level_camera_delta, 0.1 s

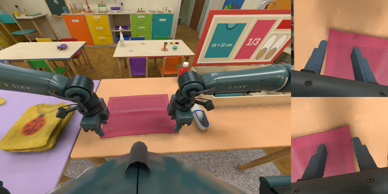R 126 396 239, 0 100 1, 6 1 -100, 45. L -176 395 216, 0 100 0, -6 0 100, 42. Base. Head -3 45. Camera 446, 0 71 71, 100 0 0

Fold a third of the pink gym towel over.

R499480507500500500497 L500480506499500500501 B500500500 E501500
